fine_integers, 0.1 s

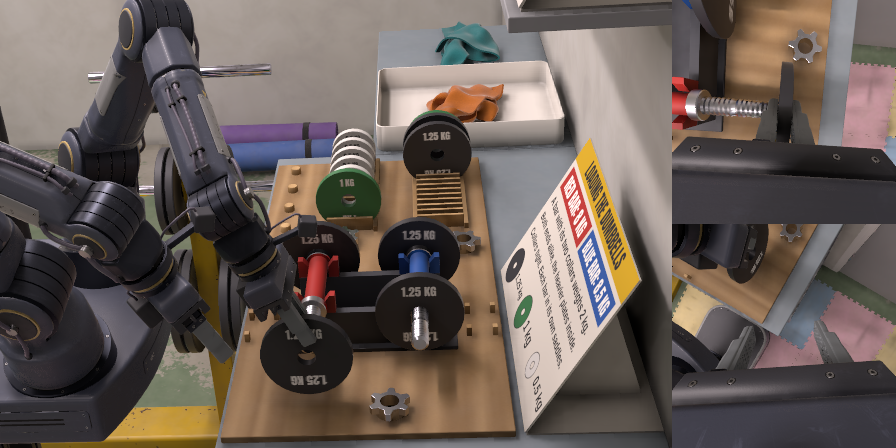R 328 -320 1072, 36 25 -90, 57 -82 -1, 69. L 431 -172 971, 43 0 -90, 0 -100 0, 13. Base. Camera 607 -1432 1853, -8 87 -49, 100 6 -7
32766,-31963,107171,-27977,-8751,-6448,6851,43144,-17193,97077,-30610,-15,-6995,1295,0,0,0

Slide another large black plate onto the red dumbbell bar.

32758,-31953,107179,-27986,-8757,-6448,6851,43185,-17041,97643,-30619,-20,-7034,695,-9,-1,0
